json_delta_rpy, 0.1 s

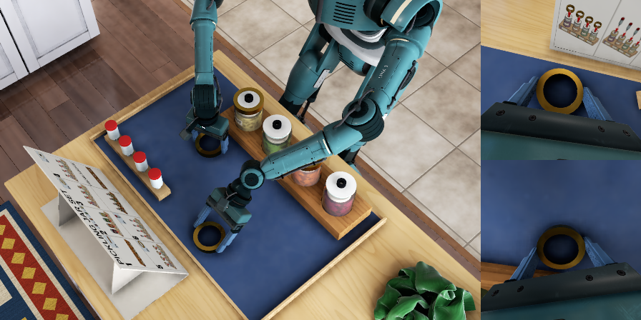R 554 -11 23, 0 0 -100, 39 -92 0, 84. L 740 219 27, 71 -1 -70, -1 -100 0, 84. Base. Camera 1124 849 1497, -34 -43 -84, -76 65 -2

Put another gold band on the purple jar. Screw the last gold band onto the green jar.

{"right": {"grip": 0.65}, "left": {"position": {"x": 0.0, "y": -0.1, "z": 3.0}, "rotation": {"roll": 0.0, "pitch": 0.0, "yaw": 0.5}, "grip": 0.65}}
